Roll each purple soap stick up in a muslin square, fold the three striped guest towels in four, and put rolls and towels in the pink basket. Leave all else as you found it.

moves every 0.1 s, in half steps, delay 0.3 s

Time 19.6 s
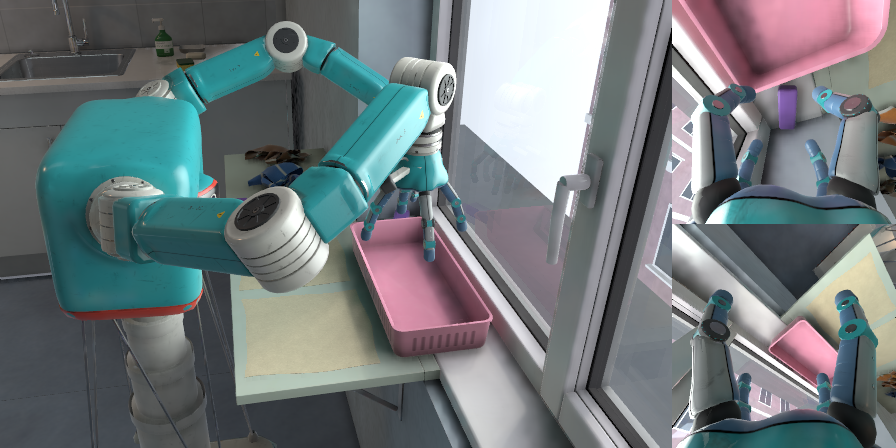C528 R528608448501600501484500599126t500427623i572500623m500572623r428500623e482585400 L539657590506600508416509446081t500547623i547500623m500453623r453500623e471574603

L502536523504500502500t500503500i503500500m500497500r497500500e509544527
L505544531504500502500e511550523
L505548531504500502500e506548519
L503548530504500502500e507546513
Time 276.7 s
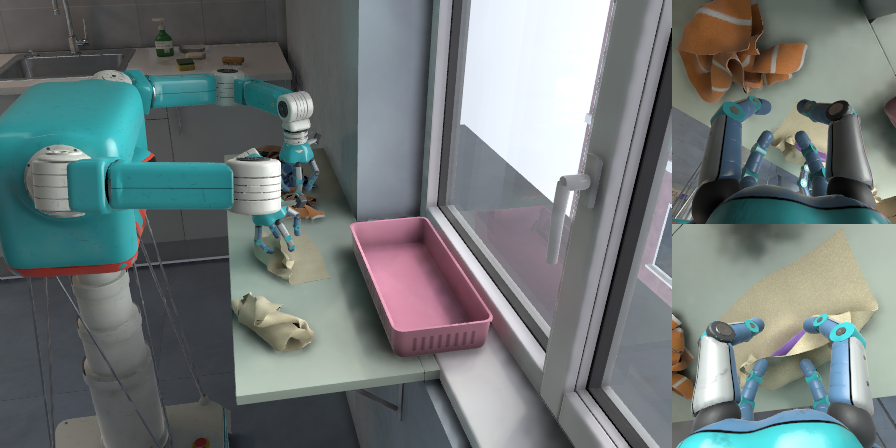C528 R468678566530594517418534454060t500463623i536500623m500537623r464500623e463608488 L474665613500600500599500517042t500528623i528500623m500473623r472500623e424614665

R517498511496500507500
R517498511496500507500
R517502511496500507500
R517504511493500510500
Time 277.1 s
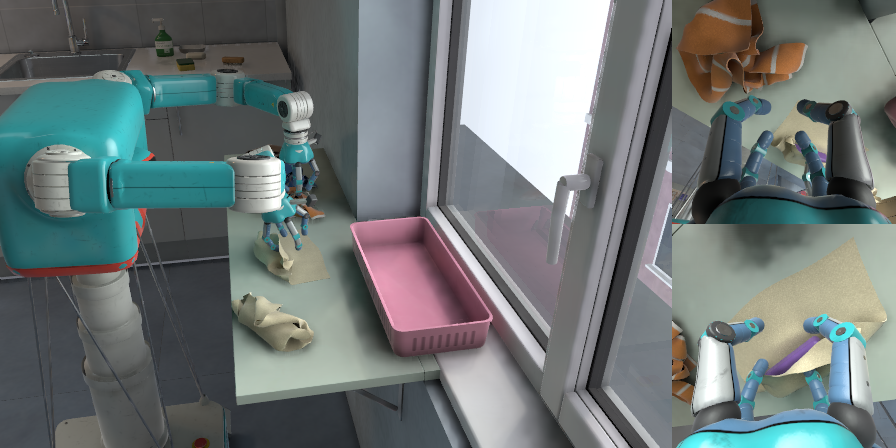C528 R473679568524596514417528453060t500463623i536500623m500537623r464500623e463608491 L474665613500600500599500517042t500528623i528500623m500473623r472500623e424614665

R516506508491500513500
R513510509493500514500
R511512505492500516500
R506514505490500515500
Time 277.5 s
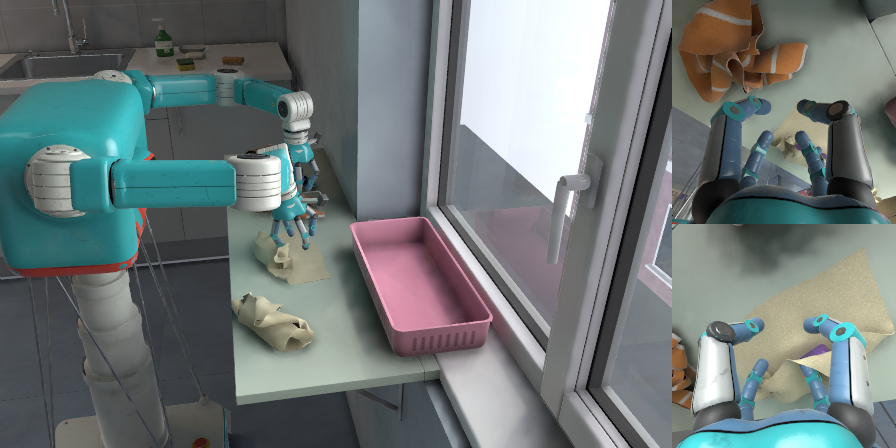C528 R477680570516598509415519451060t500463623i536500623m500537623r464500623e463609495 L474665613500600500599500517042t500528623i528500623m500473623r472500623e424614665

R504516504490500515500
R504512502494500513500
R502508501496500509500
hold
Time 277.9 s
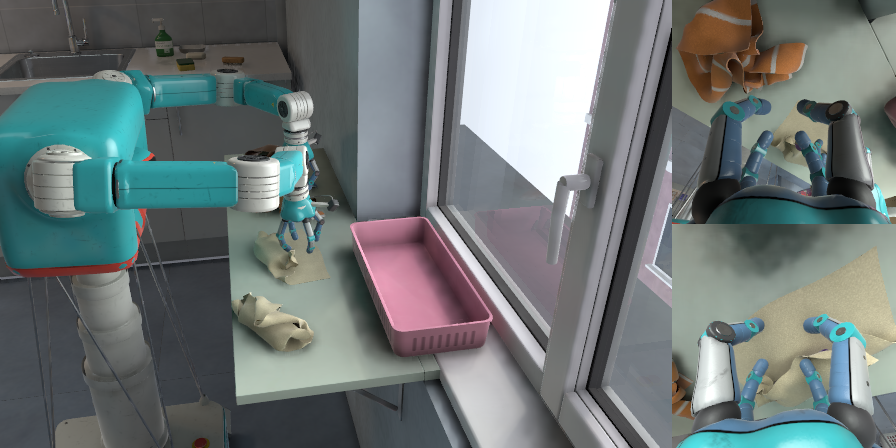C528 R478684572504600502413505451060t500463623i536500623m500537623r464500623e461613501 L474665613500600500599500517042t500528623i528500623m500473623r472500623e424614665

hold
hold
R497500496496502504500t500504500i495500500m500496500r504500500
R494502495493504510500t500505500m500495500r505500500
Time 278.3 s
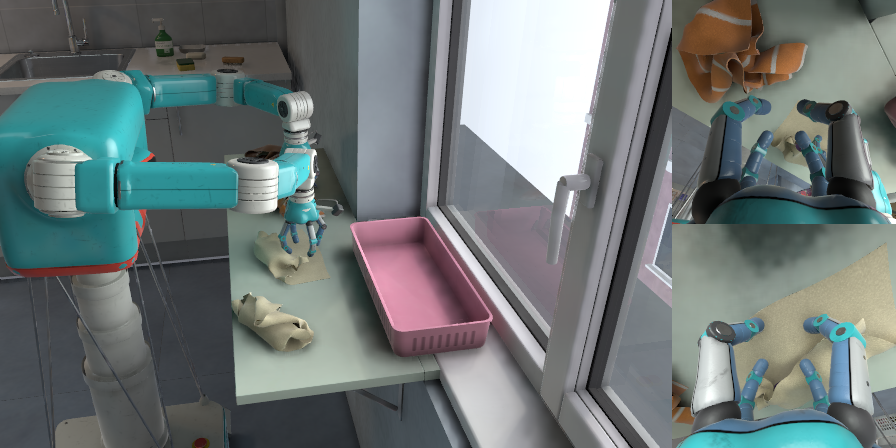C528 R478686572500600500413500450060t500463623i536500623m500537623r464500623e460615503 L474665613500600500599500517042t500528623i528500623m500473623r472500623e424614665

R491504496493504514500t500505500i495500500m500495500r505500500
R494504495493504514500i498500500m500498500
R496502496492502512500t500507498i490500497m500491497r509500497
R496502498492502512500t500502500i498500500m500498500r503500500
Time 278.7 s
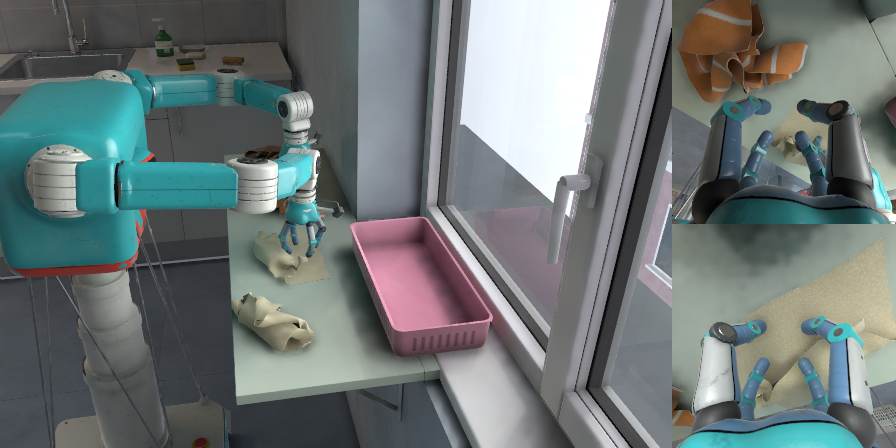C528 R477687571493600496412492453051t500468623i532500623m500532623r467500623e460616506 L474665613500600500599500517042t500528623i528500623m500473623r472500623e424614665

R498502499493500514500t500508498i489500497m500489497r511500497
R497502501494500513500t500499501i501500501m500502501r498500501
R497500501496500507500i502500501m500502501
hold
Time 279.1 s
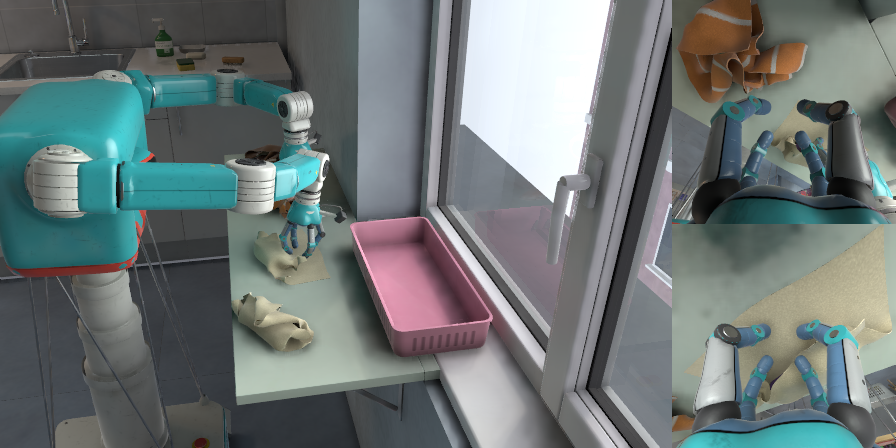C528 R477688570482598490413480455042t500472622i527500622m500527622r473500622e458618511 L474665613500600500599500517042t500528623i528500623m500473623r472500623e424614665

Rt500496501
Rt500496501
Rt500491501i505500500m500504500r496500500
R501500498501502498500t500481501i513500500m500513500r488500500
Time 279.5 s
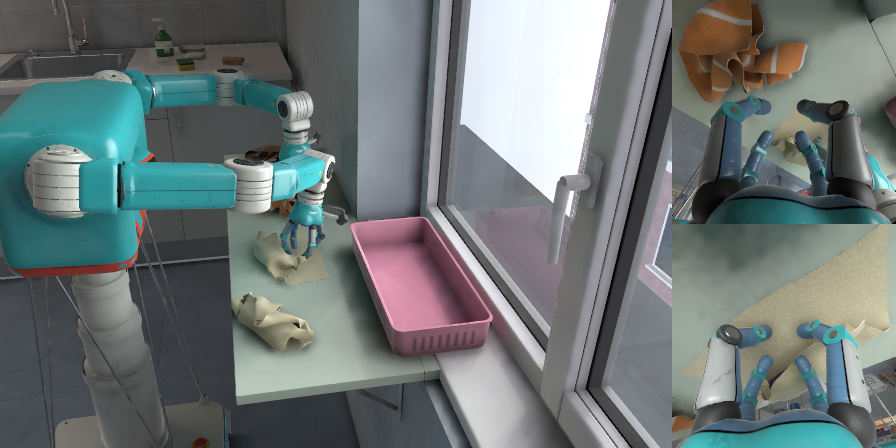C528 R477688570479597489414476455042t500473622i528500623m500529623r471500623e457619513 L474665613500600500599500517042t500528623i528500623m500473623r472500623e424614665

R503500499502504496500t500478500i513500500m500513500r487500500
R505502498502506496500t500478500
R507502499502506496500t500482500m500507500
R507504499502506496500t500485500m500506500
R505504498500506496500m500506500
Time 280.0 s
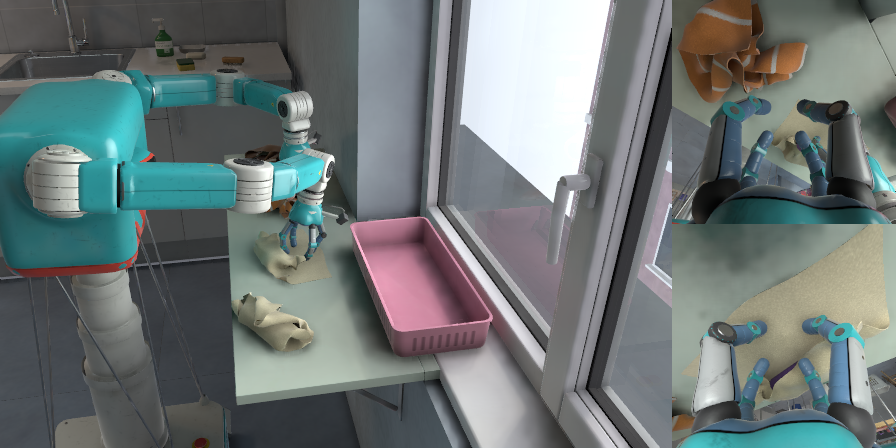C528 R477688570481598490413478456063t500462622i539500623m500538623r461500623e457618511 L474665613500600500599500517042t500528623i528500623m500473623r472500623e424614665

R505504498500506496500t500490501
R507504499502506496500t500495501i498500500m500500501r502500500
R506504496502506496500t500509500i488500498m500488498r512500498e504496497
R506504496501506498500t500518498i476500494m500475494r523500495
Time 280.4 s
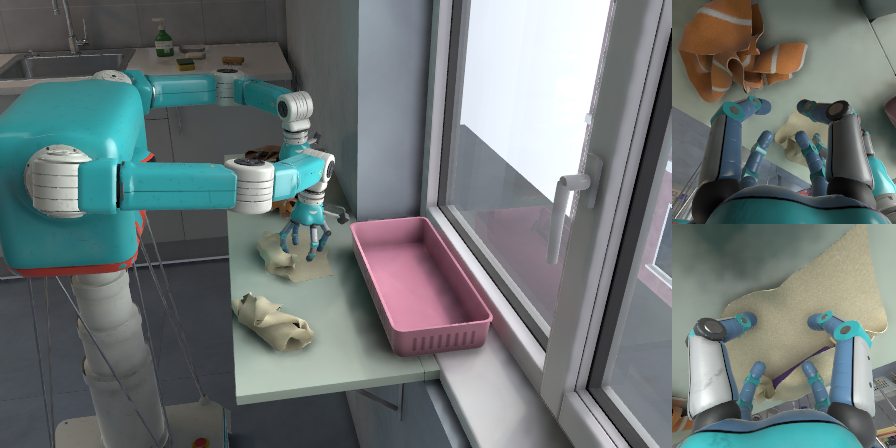C528 R478688570483598492410481460076t500452622i542500623m500541623r458500623e458618510 L474665613500600500599500517042t500528623i528500623m500473623r472500623e424614665

Rt500525495i468500489m500467489r531500490
R500500500500502500500t500518497i480500494m500479494r520500495
Rt500490502i520500504m500520504r481500504 L498496499
R498496499m500528508
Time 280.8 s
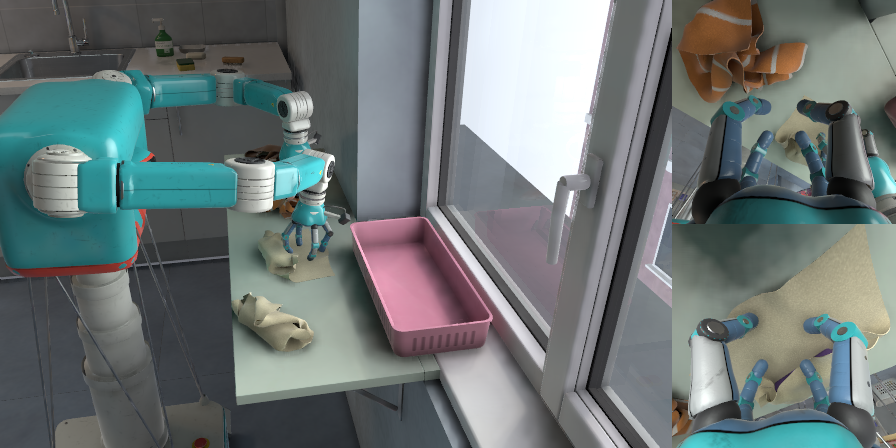C528 R480688570485599494409483463051t500464622i527500620m500528620r472500620e458618510 L474665613500600500599500517042t500528623i528500623m500473623r472500623e424614665

Ri526500506
Rt500491501
Rt500493501
Rt500493501
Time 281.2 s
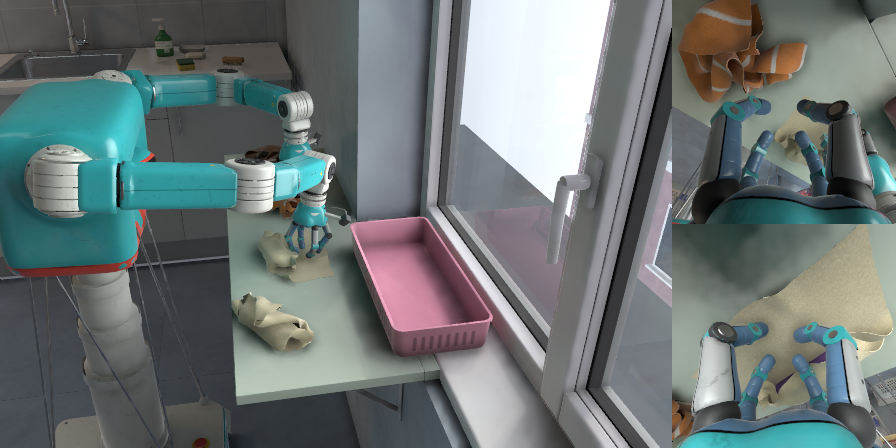C528 R480688570485599494408483463057t500464622i535500622m500535623r465500623e458617510 L474665613500600500599500517042t500528623i528500623m500473623r472500623e424614665

Rt500493501m500502500
Rt500493501
Rt500493501m500503499
Rt500501501i496500500m500496500r504500500 Lt500496500i496500500m500504500r504500500
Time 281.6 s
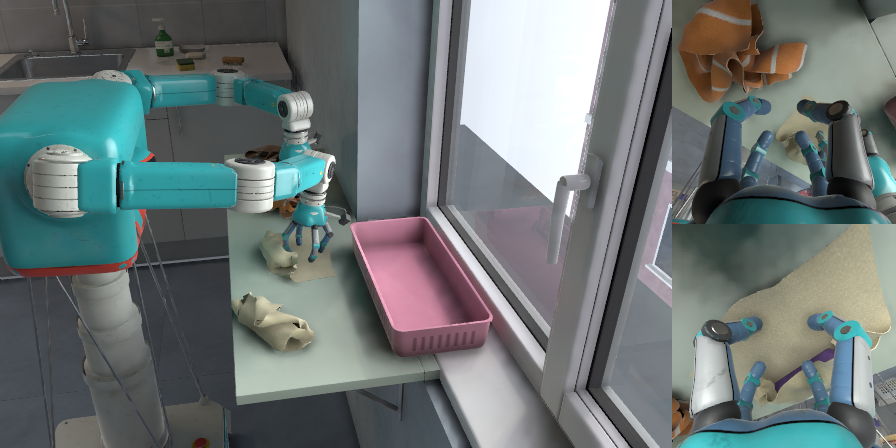C528 R480688570485599494408484463067t500461622i542500623m500541623r458500623e458617510 L474665613500600500599500517042t500528623i528500623m500473623r472500623e424614665

R503494499t500511501i488500500m500488500r512500500 L500498500t500495498i492500498m500509497r509500497
R504486500 L501500498t500497500i497500500m500503500r504500500
R504474500t500512500i488500500m500488500r512500500 L500502496t500494498i491500497m500510497r510500497
R504468500i490500500m500495500r511500500 L501502494t500488495i483500492m500517492r517500492
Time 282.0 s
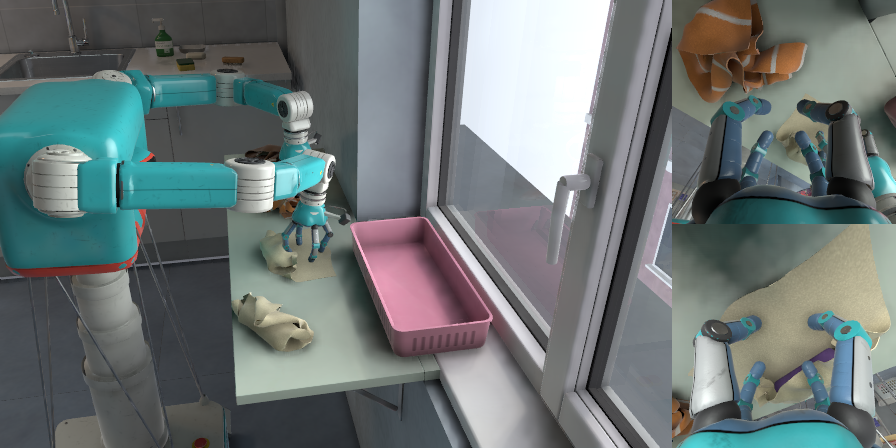C528 R480688570485599494408484463065t500461623i541500623m500539623r459500623e458617510 L474665613500600500599500517039t500526623i526500623m500474623r473500623e424614665

R507470495501502498500t500506500i495500500m500495500r505500500 L503504490t500499499i497500499m500503499r503500499
R512474490500502496500i495500500m500496500r505500500 L505508489500498500500t500504502i506500503m500493503r493500503
R513480482501502494500t500509497i488500496m500487496r511500496 L507510486500494500500m500488505r488500505
R513486478504504493500t500501500i498500500m500498500r502500500 L507512481501492498500
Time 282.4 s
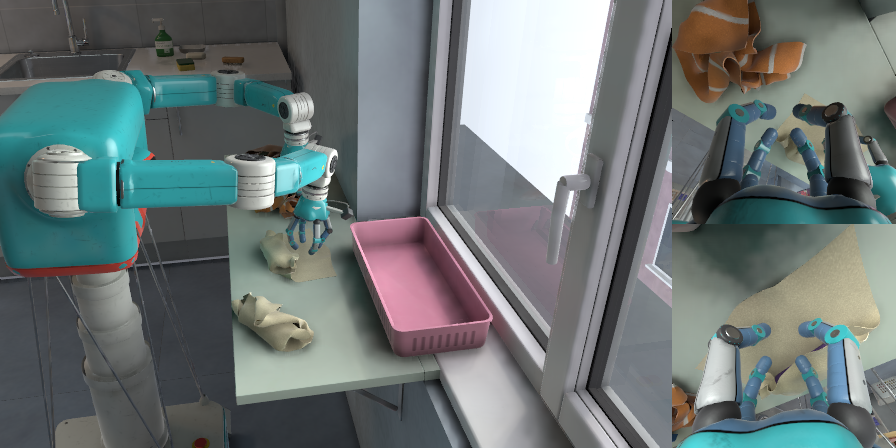C528 R481683570485599494408484464041t500473623i527500623m500528623r473500623e459614509 L475666612500600500599500517017t500517620i514500619m500487619r487500619e425615664

R515490474504504491500t500499500 L508514479501492498500
R516490472503504490500 L509514478500492500500
R515490474502504492500 L510514480500492500500
R515490474502504492500 L510514480500492500500
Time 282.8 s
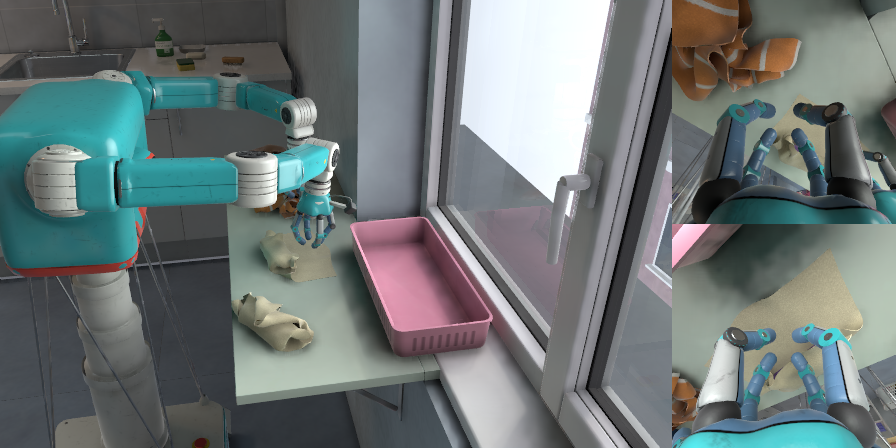C528 R485680566490599496407489466028t500479622i520500622m500520622r479500622e461612502 L477669609500600500598500521033t500523623i523500623m500477623r477500623e427616660

R515490474504504491500 L508516479500492500500
R514494476504504491500e506488470 L508516479500492500500
R512502479 L505518480
R513508484 L504520484499498497500
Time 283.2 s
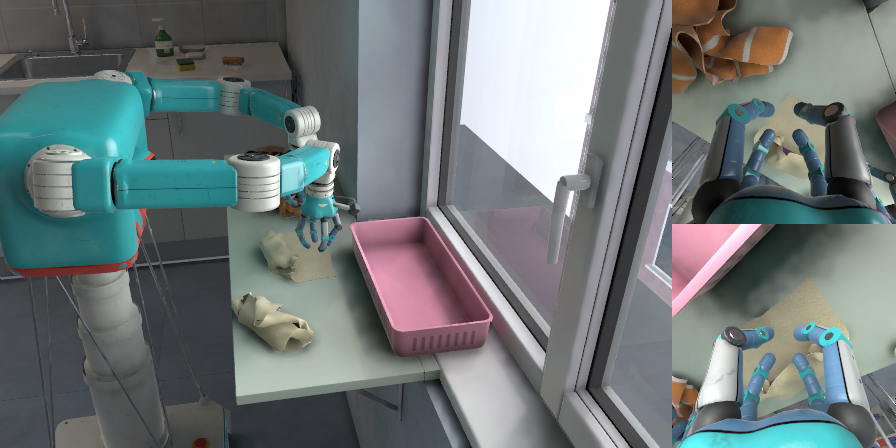C528 R489678560496600498405496468034t500476623i523500623m500524623r476500623e463610495 L479673604499600500596500527034t500524623i523500623m500477623r477500623e430619655

R513516484 L503524486
R510518485 L502524487500500500500
R507514490501500498500 L499520488
R505510494 L498512490
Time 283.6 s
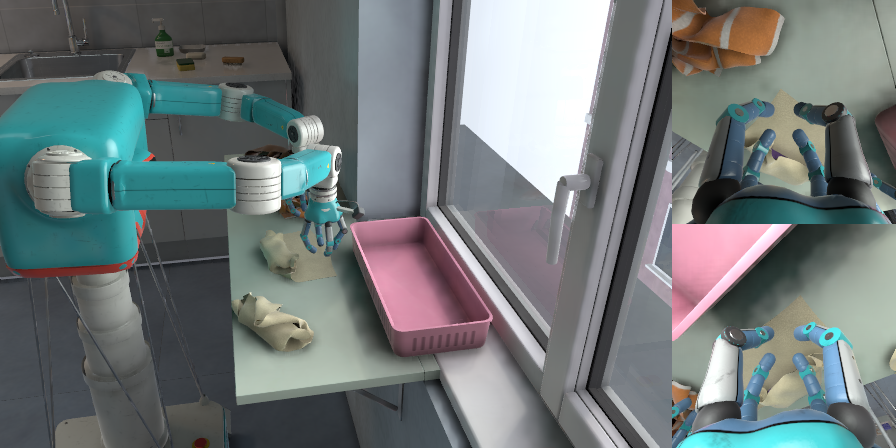C528 R492679556499600500405499470034t500476623i524500623m500524623r476500623e463610492 L481678600500600500595500530034t500524623i523500623m500477623r477500623e431622652

L499504497
hold
hold
hold
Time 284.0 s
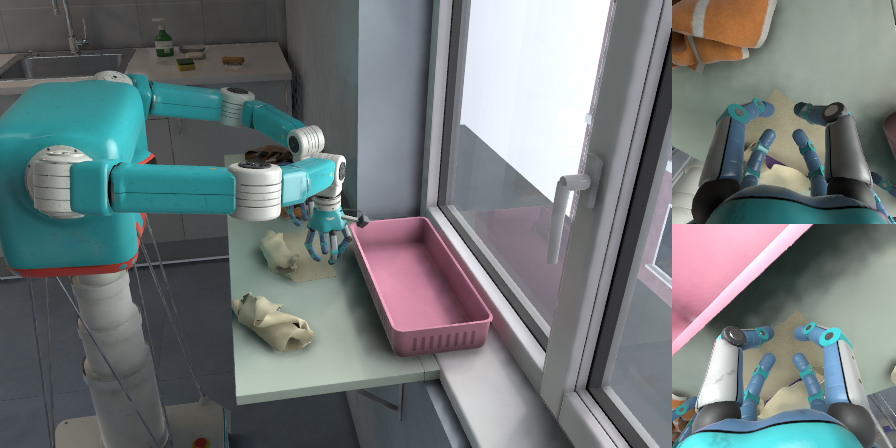C528 R494683554500600500405500470034t500476623i524500623m500524623r476500623e463612491 L481682598500600500595500530034t500524623i523500623m500477623r477500623e431623650

R498504499 L499504497500498500500
R498510499 L502510496500496500500
R496518498 L504518496500492500500
R496522498 L504520496500492500500
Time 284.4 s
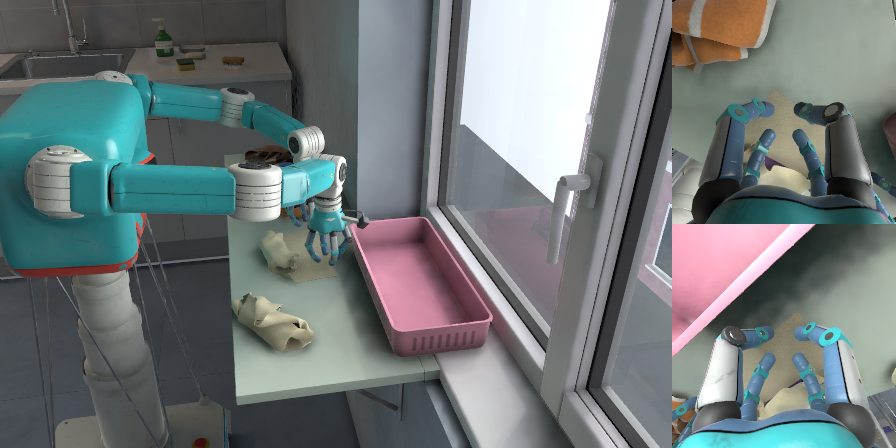C528 R494683554500600500405500470034t500476623i524500623m500524623r476500623e463612491 L481683598500600500595500531034t500524623i523500623m500477623r477500623e431624650

R498520499 L501518498
R498512499 L499512497
R498506499 L498508499
R498504499 L498504499
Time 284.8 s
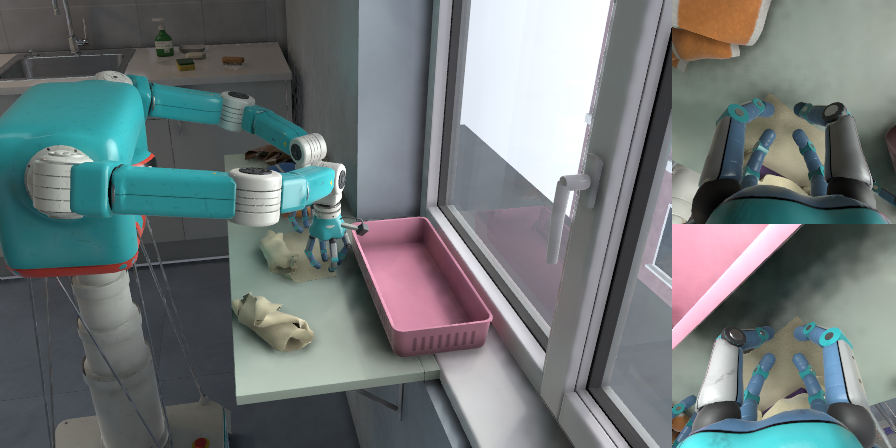C528 R494688554500600500405500470034t500476623i524500623m500524623r476500623e463615491 L482687597499600500594501535034t500524623i523500623m500477623r477500623e431626648

hold
L500500500
Li501500500
hold
Rt500504500i496500500m500496500r504500500 Lt500496500i497500500m500504500r504500500
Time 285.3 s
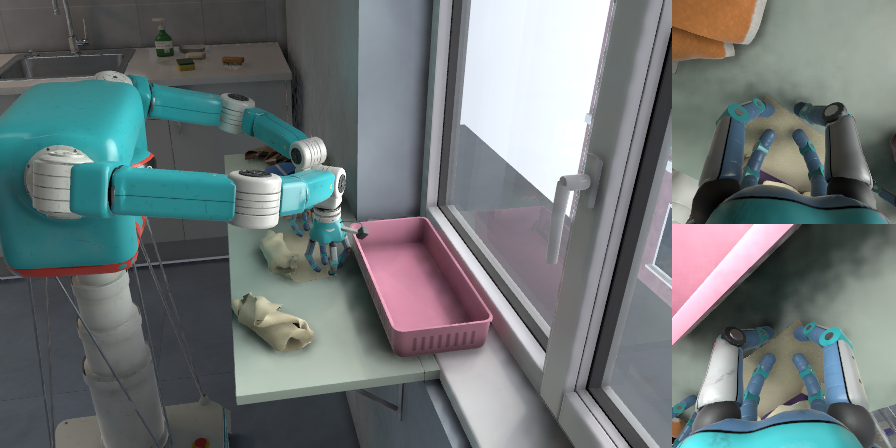C528 R494689554500600500405500470034t500476623i524500623m500524623r476500623e463616491 L482689597500600500594500535034t500524623i523500623m500477623r477500623e431627647

R497502501t500505500i495500500m500495500 L498500499t500495500i496500500m500505500
R496502503t500505500m500495500r505500500 L499500497r504500500
R496502504t500505500i495500500m500495500r504500500 L498500495t500495500i496500500m500505500r504500500
R497500505t500505500i495500500m500495500r504500500 Lt500495500i496500500m500505500r504500500
R497500505t500505500m500495500r504500500 L500500496r504500500
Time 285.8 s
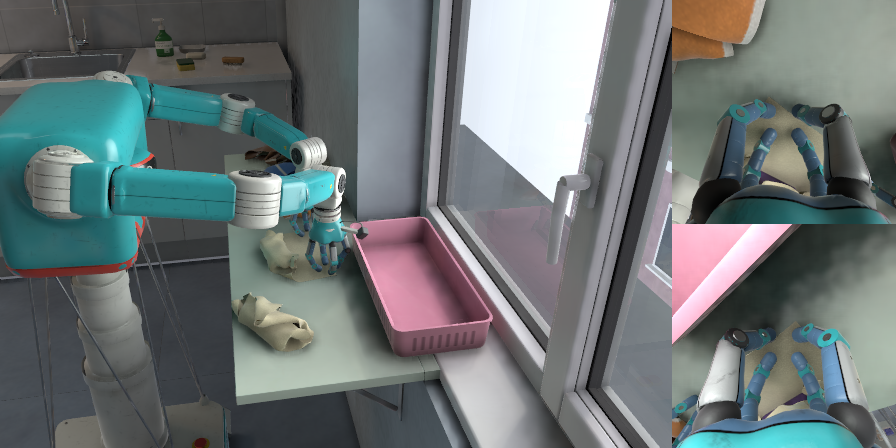C528 R494689554500600500405500470026t500481623i520500623m500520623r480500623e462616492 L482689597500600500594500535026t500519623i520500623m500480623r480500623e431627647

Rt500505500i496500500m500495500r504500500 L500500496t500495500i496500500m500505500r504500500
R496500503t500505500i496500500m500495500r504500500 L500500496t500495500i496500500m500505500r504500500
R496500504t500505500i496500500m500495500r504500500 L498500495t500495500r504500500
Rt500505500i496500500m500495500r504500500 L498500495t500495500i496500501m500505500r504500501
